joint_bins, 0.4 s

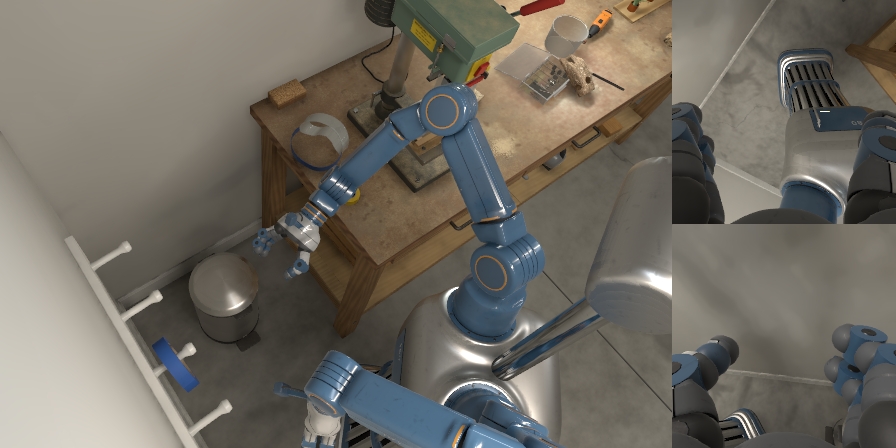R joints 45 41 24 115 69 36 -51, 503 -162 255, 49 78 -39, 79 -59 -18, 68, tips 0 -46 116, 15 45 117, -15 45 118. L joints -17 5 -4 121 -22 60 114, 357 169 389, 0 0 -100, 0 -100 0, 115, tips 0 72 116, 15 -71 117, -15 -71 117. Torso joints 363. Camera 422 357 1433, -3 -47 -88, -98 -15 11

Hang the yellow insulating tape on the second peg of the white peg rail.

112 107 83 114 53 143 169 153 128 128 128 128 128 128 128 128 128 128 128 128 128 128 128 128 255 128 128 128 128 128 128 128 128 128 128
